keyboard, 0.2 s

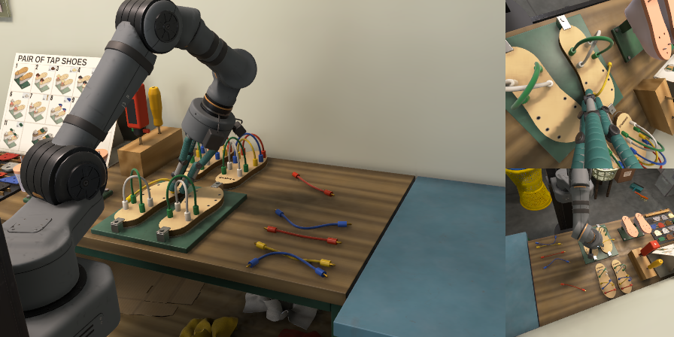R -197 546 1236, -48 87 10, -85 -49 18, 14. Base. Camera 598, -2 39 92, 100 6 0

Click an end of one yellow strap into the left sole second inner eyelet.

> a1 f9 w1 x14
